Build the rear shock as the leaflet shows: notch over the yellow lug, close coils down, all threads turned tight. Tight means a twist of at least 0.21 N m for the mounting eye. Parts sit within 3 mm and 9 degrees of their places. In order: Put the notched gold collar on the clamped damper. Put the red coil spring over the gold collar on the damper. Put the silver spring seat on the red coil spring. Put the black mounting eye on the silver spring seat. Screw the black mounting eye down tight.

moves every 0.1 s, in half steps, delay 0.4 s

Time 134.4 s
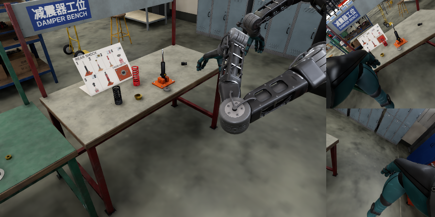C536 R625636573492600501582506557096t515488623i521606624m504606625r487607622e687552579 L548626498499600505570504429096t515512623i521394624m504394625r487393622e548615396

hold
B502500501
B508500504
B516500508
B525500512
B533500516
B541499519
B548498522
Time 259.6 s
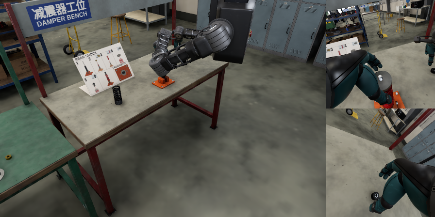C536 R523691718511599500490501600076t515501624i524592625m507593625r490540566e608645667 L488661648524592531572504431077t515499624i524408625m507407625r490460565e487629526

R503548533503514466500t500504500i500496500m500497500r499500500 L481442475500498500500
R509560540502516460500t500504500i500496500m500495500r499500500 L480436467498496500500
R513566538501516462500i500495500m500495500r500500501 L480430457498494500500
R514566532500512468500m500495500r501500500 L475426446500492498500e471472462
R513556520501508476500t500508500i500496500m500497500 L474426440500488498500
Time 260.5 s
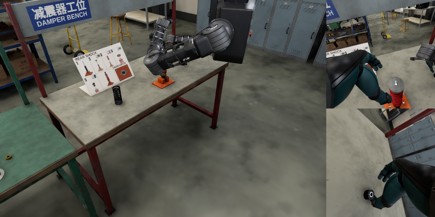C536 R528708729546589497506500600053t515513624i524581625m506582625r490540566e586645667 L482640636523592532576504435076t515499624i524408625m507407625r490460566e481623518

L476438440500484498500
L482450453500488498500e488474472
L487462466498492500500
L492478483
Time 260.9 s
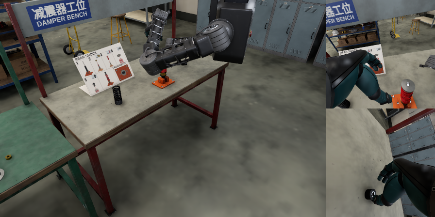C536 R530712730550586496508500600046t515518624i524578625m506579625r490540566e581645666 L476624622520591535584503446076t515499624i524408625m507407625r490460566e476618509

hold
hold
hold
R512518500500498500500
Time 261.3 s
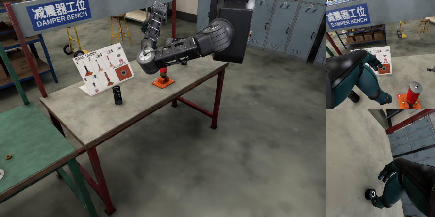C536 R530712730550587497508500600051t515514624i524580625m506581625r490540566e581644666 L473615613517591537588502453076t515499624i524408625m507407625r490460566e474613503

R526536502500494500500
R532544500
R528542500t500506500i500495500m500496500
R520536499
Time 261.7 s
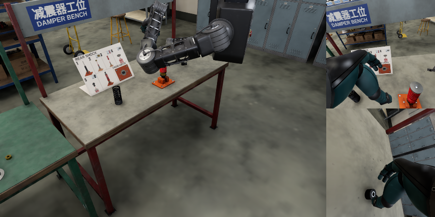C536 R530712730550587497507500600051t515514624i524580625m506581625r490540566e581644665 L473614613517592536588502453076t515499624i524408625m507407625r490460566e473613503

R516528498m500496500
R508516499t500504500i500496500m500496500
Ri500496500m500496500
Rt500503500i500496500m500496500
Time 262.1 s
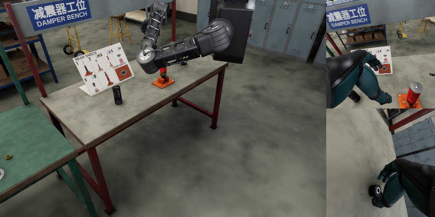C536 R536721730550586498505500600047t515517624i524578625m506579625r490540566e585646664 L473614613517592536588502453076t515499624i524408625m507407625r490460566e473613503

Rt500503500i500496500m500496500
Rt500503500i500496500m500496500
Rt500503500i500496500m500496500
Rt500498500i500496500m500496500
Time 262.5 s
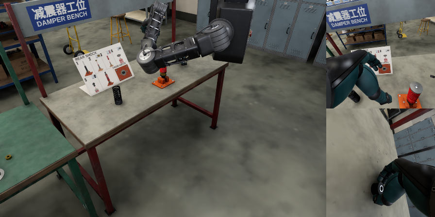C536 R537724730550586498505499600037t515521624i523573625m506574625r490540566e585647664 L473614613517592536588502453076t515499624i524408625m507407625r490460566e474613503

Ri500496500m500496500
Ri500496500m500496500
Ri500495500m500496500
Ri500495500m500496500 L500500498
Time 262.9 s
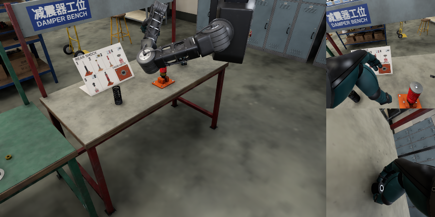C536 R537724730550587498505500600030t515524624i523569625m506569625r490540566e585647664 L473614613517592536588502453076t515499624i524408625m507407625r490460566e474613503

Ri500501500m500496500
Rm500496500
Rt500506499i500497499m500499499r500500499
Rt501512498i500493498m500497498r500500497
Rt501519496i499490498m499494497
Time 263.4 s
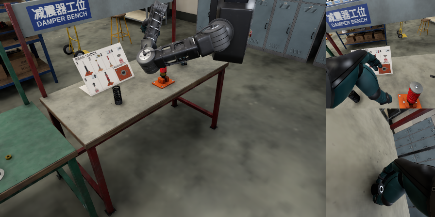C536 R537724730550587498505499600028t515520624i523564626m506564625r490540566e585647664 L473614613517592536588502453076t515499624i524408625m507407625r490460566e473613503

Rm499493497r500500497
Ri499491498m499492497r500500497
R502498500500498502500t502517496m500492497r500500497
R500478498499494506500r500500497
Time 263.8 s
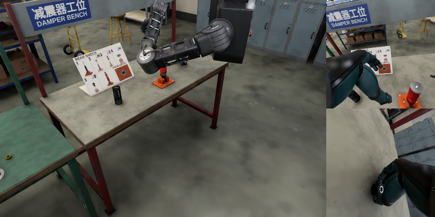C536 R537724730550586498505500600026t515522624i524563625m506563625r490540565e585647664 L473614613517592536588502453076t515499624i524408625m507407625r490460566e474613503

R498454498501490510500r500500497
R499436496502486514500
R497428490499482518500i498491497r500501498e577482525
R493416479497476524500e589472527
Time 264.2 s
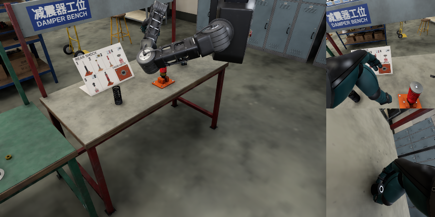C536 R537724730550587498504500600024t515523624i524563626m506562625r490540561e586647664 L473614613517592536588502453076t515499624i524408625m507407625r490460566e474613503

R490404472496470530500e596464523
R485398464493466533500r500501499e598456520
R482400457489462537500e593450517
R476404452487460539500e583450510
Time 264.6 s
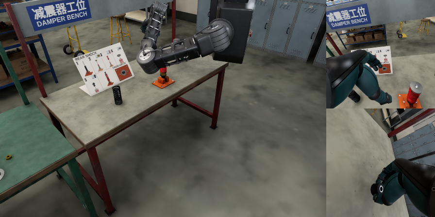C536 R536712728540591503494499600024t515523624i524563626m506562625r490541558e600645667 L473614612517592536588502453076t515499624i524408625m507407625r490460566e473613503

R475406448485460538500t501517496m500493497r499501499
R473410446481458538500
R471414446477458537500
R468418443473458535500
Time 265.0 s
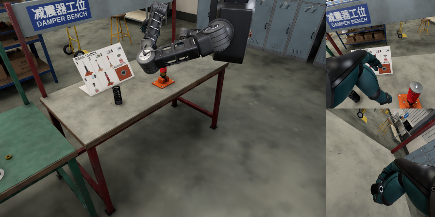C536 R532692721516598506470500595024t515523624i524563625m506562625r490542557e620636671 L473614612517592536588502453076t515499624i524408625m507407625r490460566e473613503

R464422440471458534500
R462426440469458532500
R460430438466456530500
R457434433464456527500
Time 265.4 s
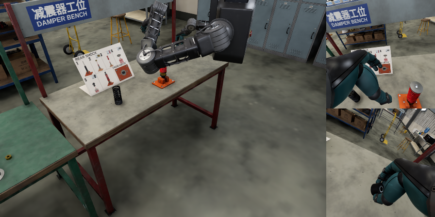C536 R525674708490599493442500582024t515523624i524563625m507562625r489543556e634629671 L473614612517592536588502453076t515499624i524408625m507407625r490460566e474613503

R453440431462458525500
R449448428461460521500
R446452426461460517500
R444460422462460513500
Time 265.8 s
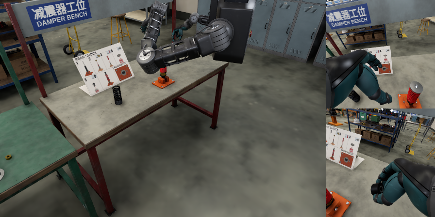C536 R517658693475590465420501559024t515523624i524563625m507562625r489543556e635627671 L473614612517592536588502453076t515499624i524408625m507407625r490460566e474613503

R443470417462462511500
R443480413465466507500
R445490416469470504500
R453498429475476503500
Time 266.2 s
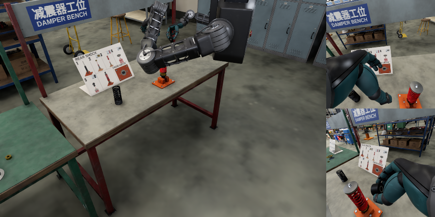C536 R507646676478573435405500532024t515523624i524563625m507562625r489543556e625629675 L473614613517592536588502453076t515499624i524408625m507407625r490460566e474613503

R465504449484484502500
R482504473
R495502491498498500500
hold
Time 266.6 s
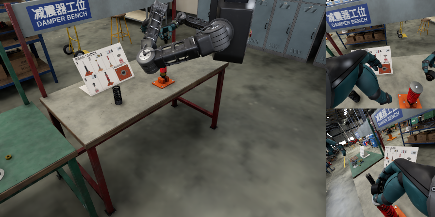C536 R496641658494553415400500507024t515523624i524563625m507562625r489543556e607636675 L473614612517592536588502453076t515499624i524408625m507407625r490460566e474613503

hold
R498512500498502502500
R498524500495502503500
R498530498493500505500
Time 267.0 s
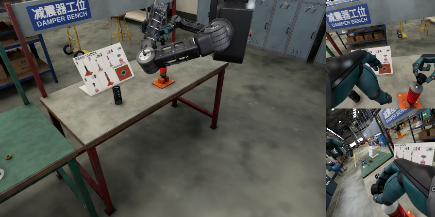C536 R491642650500547411400500499024t515523624i524563625m507562625r489543556e600639673 L473614612517592536588502453076t515499624i524408625m507407625r490460566e474613503

R496526497495500505500
R498516498
hold
R500500502
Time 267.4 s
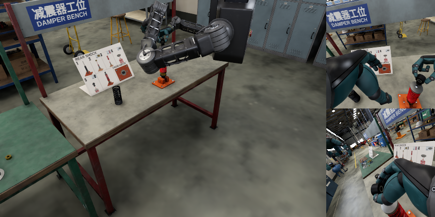C536 R491644650499545411400498500024t515523624i524563625m507562625r489543556e601641671 L473614613517592536588502453076t515499624i524408625m507407625r490460566e474613503

hold
hold
R500504500t503517496i499490497
R498510500498500500500
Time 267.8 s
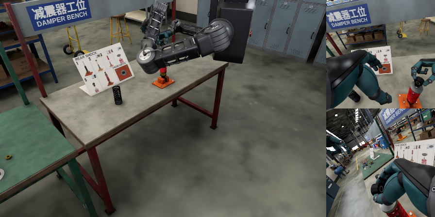C536 R491648650498543410400496500024t515523624i524563625m507562625r489543556e601643669 L473614612517592536588502453076t515499624i524408625m507407625r490460566e474613503

R498516500498502500500
R500514500500508500500
R506510503500524500500
R508504503500540500500
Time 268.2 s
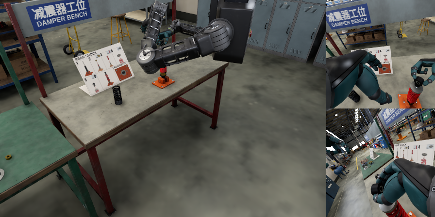C536 R491648650498543410400496500024t515523624i524563625m507562625r489543556e600643669 L473614612517592536588502453076t515499624i524408625m507407625r490460566e474613503

R510502503500544498500
R510502503500540498500
R506502503500524500500
hold
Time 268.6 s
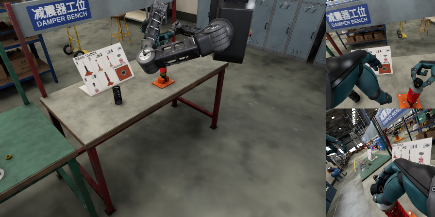C536 R490650650491542410400496508024t516522624i524562625m507561625r489543556e604644668 L473614612517592536588502453076t515499624i524408625m507407625r490460566e474613503

hold
hold
R500502502t500513497i498492497m499496498
Rt500504499i499497499m500499499
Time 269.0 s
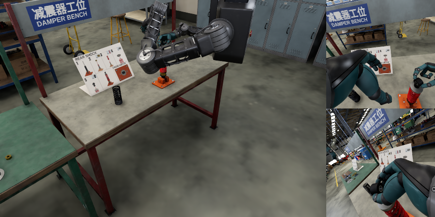C536 R491650650468542415406496533024t516523624i525563626m507562625r489543556e617644665 L473614612517592536588502453076t515499624i524408625m507407625r490460566e474613503

Rt500499500i500501500m500501500
R500500502t500497500i500503500m500503500
Rt500495500i500505500m500505500
R500498500502498500500t499484500i500521500m500520501r500498504
R497498495513492496500t499476500i500528500m500525501r500499505
R493496491525484491500t499484500m500523500r501499505
R493492495538478489500t500494499i499511499r501499506
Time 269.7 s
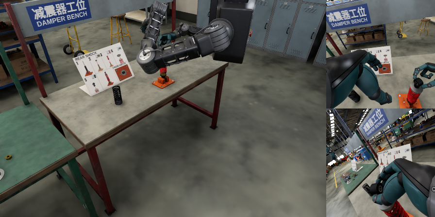C536 R491651650468542415406496534028t516520624i525564626m507563625r489543556e617644665 L473614612517592536588502453076t515499624i524408625m507407625r490460566e474613503

R492492501544474490500t500501500m500506500
R490492511548474491500r500499504
R486494516547474492500
R479494519549474495500
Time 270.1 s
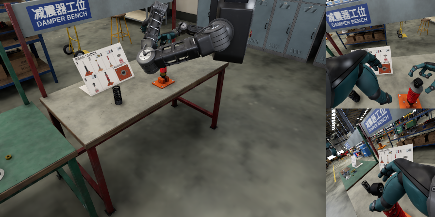C536 R491651649474551418404496528074t515500625i525591626m507588626r489542561e614642668 L473614612517592536588502453076t515499624i524408625m507407625r490460566e474613503

R474496515549474499500
R469496506548474501500
R466498497548474503500
R465496491550474505500
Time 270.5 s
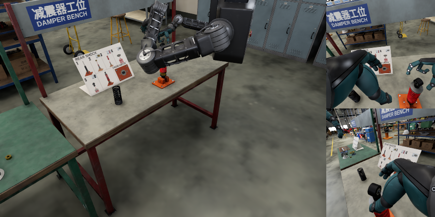C536 R489650652493577437400497508078t515500624i524593625m507593626r490540566e605633677 L473614613517592536588502453076t515499624i524408625m507407625r490460566e474613503

R466498485548474507500
R471500480539478508500
R478500481531482506500
R489500488518490504500
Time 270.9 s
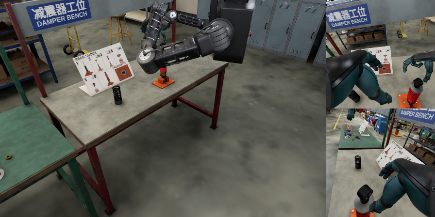C536 R483650655503594467401498487078t515501625i524594625m507593626r490540566e592629680 L473614613517592536588502453076t515499624i524408625m507407625r490460566e474613503

R497500495
hold
R500500500500500500500
R502500500
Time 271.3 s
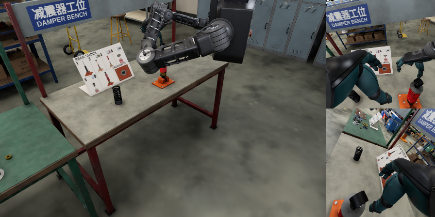C536 R477650653501600497404500471078t515501625i524594625m507593626r490540566e583628680 L473614612517592536588502453076t515499624i524408625m507407625r490460566e474613503

R513498496500496500500
R524498489500492502500
R531500482502492502500
R532502474500492500500
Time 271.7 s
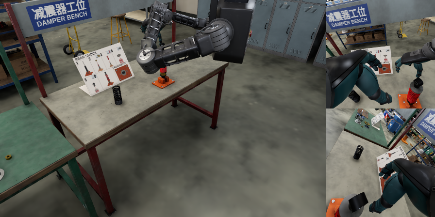C536 R476650653500600500405500469078t515501625i524594625m507593626r490540566e582628680 L473614612517592536588502453076t515499624i524408625m507407625r490460566e474613503

R527500465500490500500
R520500460500490500500
R506500456500490500500
R488500454498490500500
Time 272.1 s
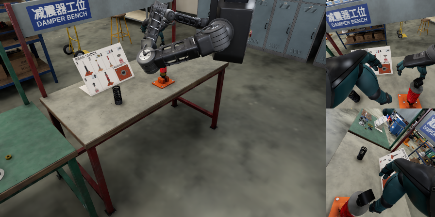C536 R482650650499600500406500465078t515501625i524594625m507593626r490540566e586627681 L473614613517592536588502453076t515499624i524408625m507407625r490460566e474613503

R470500466498492500500t504503500
R460500484500492500500t503505501
R461498507500490500500t500506501
R468498524500490500500t497506501
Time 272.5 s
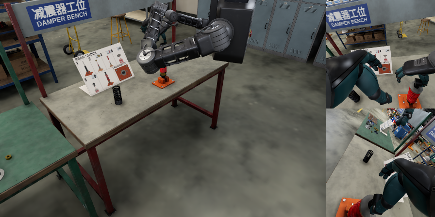C536 R485650642499600501409500458082t513497624i524594625m507593626r490540566e588628680 L473614613517592536588502453076t515499624i524408625m507407625r490460566e474613503

R485500538502492500500t494505500
R504502543502490500500t492501500
R525504536500490500500t492496499
R539506522498490500500t495493499
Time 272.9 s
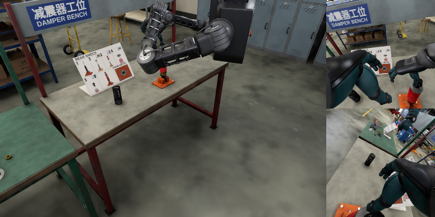C536 R478650639500600500412500452077t522501625i524594625m507593626r490540566e580630678 L473614612517592536588502453076t515499624i524408625m507407625r490460566e474613503

R544504500500490500500t498491499
R539502479500490500500t501492499
R525502463500492500500t503493499
R508502457500492500500t506497500
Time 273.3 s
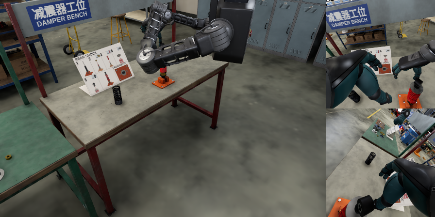C536 R479650646500600500416500446071t512507625i524594625m507593626r490540566e581628679 L473614613517592536588502453076t515499624i524408625m507407625r490460566e474613503

R488502458500490500500t507500501
R472500468498490500500t507502501
R461498487498492500500t503505501
R461498505500492500500t500506501
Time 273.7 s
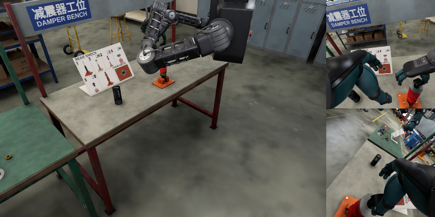C536 R486650642500600501420500440082t509497623i524594625m507593626r490540566e586627681 L473614613517592536588502453076t515499624i524408625m507407625r490460566e473613503

R468498526502492502500t497507501
R482500540502490502500t493505500
R506504545500490500500t491501500
R525506540500490500500t490496499
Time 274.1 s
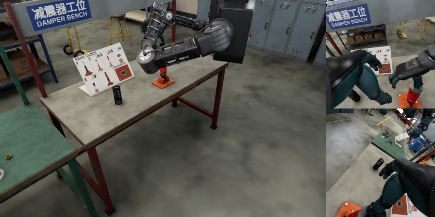C536 R481650636500600500424500435082t522496624i524594625m507593626r490540566e580629678 L473614612517592536588502453076t515499624i524408625m507407625r490460566e474613503

R541506524500490500500t494492499
R544504500500490500500t498492499
R537502479500490500500t502492499
R527502465500492500500t505495500
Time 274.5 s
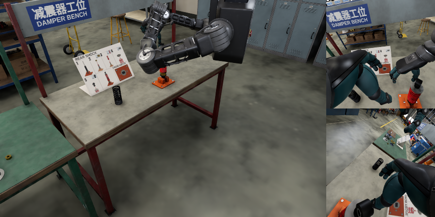C536 R479650643500600500428500430070t515508625i524594625m507593626r490540566e577628678 L472614612517592536588502453076t515499624i524408625m507407625r490460566e474613503

R508500459500492500500t506498500
R490500458498492500500t507501501
R472500468498490500500t506504501
R462500485500490500500t502506501
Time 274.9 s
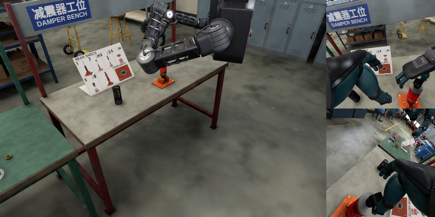C536 R487651642500600501434500425081t508497623i524594625m507593626r490540566e584627680 L473614613517592536588502453076t515499624i524408625m507407625r490460566e473613503

R460498509500492500500t499507501
R468498528502492502500t495506501
R484502540502490502500t492503500
R504504545500490500500t490498499
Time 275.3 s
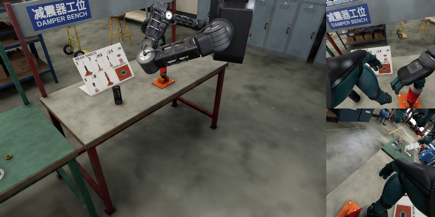C536 R485651634500600500439500421084t519495624i524594625m507593626r490540566e580629678 L473614612517592536588502453076t515499624i524408625m507407625r490460566e474613503

R525504540500490500500t492494499
R541504524500490500500t497491499
R544504500500490500500t500492499
R539502481500492500500t503493499
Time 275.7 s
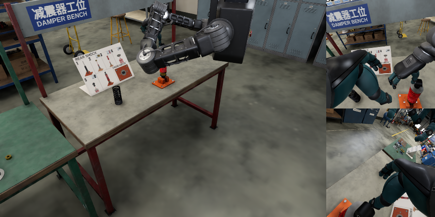C536 R480650639499600500444500417070t517508625i524594625m507593626r490540566e574628677 L473614612517592536588502453076t515499624i524408625m507407625r490460566e474613503

R525500465500492500500t505496500
R508500459498492500500t507500501
R487500460498490500500t507502501
R472500468500490500500t505505501
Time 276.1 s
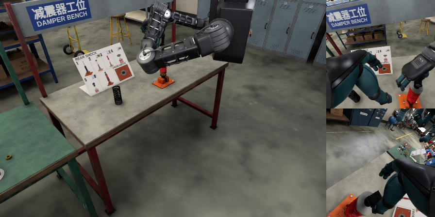C536 R488651642500600501450500413079t509499624i524594625m507593626r490540566e580627679 L473614613517592536588502453076t515499624i524408625m507407625r490460566e473613503

R463500487500490500500t501507501
R461500507500492500500t497508501
R470500528500492502500t493506500
R482502542500490502500t491502500
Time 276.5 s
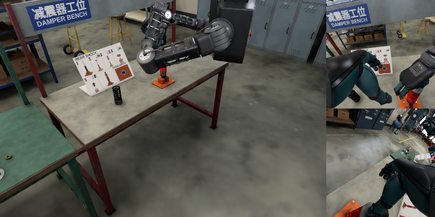C536 R489651634500600500456500410085t518493624i524594625m507593626r490540566e580629678 L473614613517592536588502453076t515499624i524408625m507407625r490460566e474613503

R506504547500490500500t490497499
R524504542500490500500t493492499
R539504522500490500500t497492499
R544504502500490500500t501492499
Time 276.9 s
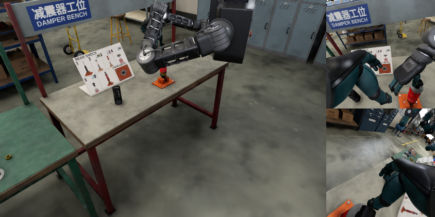C536 R482651635499600500462500408070t521508625i524594625m507593626r490540566e572628676 L473614612517592536588502453076t515499624i524408625m507407625r490460566e474613503

R536502487500490500500t504494500
R525502483500492500500t506497500
R516500498500492500500t507500501
R514500516500492500500t507502501
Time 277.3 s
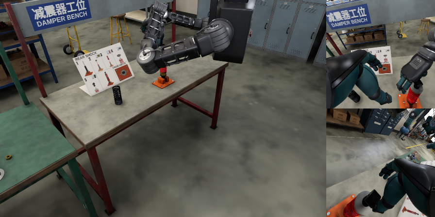C536 R488651642500600500469500405077t508502624i524594625m507593626r490540566e575627678 L473614613517592536588502453076t515499624i524408625m507407625r490460566e473613503

R508500517t504503501
Rt500503500
Rt499503500
hold
